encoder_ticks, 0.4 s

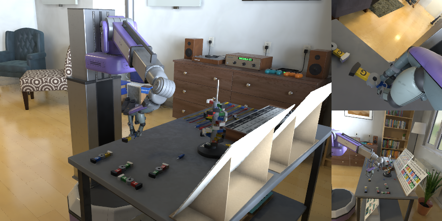R joints 26 73 142 -23 -103 152, 476 -309 70, 1 -10 -99, -100 -7 0, 8, tips 14 35 122, 23 58 122, 6 58 123, -8 29 65, -17 31 57. Torso joints 706. Base. Camera 1260 -1090 525, -60 74 -31, 77 63 3
2348,2882,142,1788,875,3780,8,14,35,122,23,58,122,6,58,123,-8,29,65,-17,31,57,706,0,0,2048

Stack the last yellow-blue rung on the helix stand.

2242,2967,120,1686,893,3550,0,17,55,114,22,50,120,6,49,119,-8,29,63,-16,31,58,706,0,0,2048
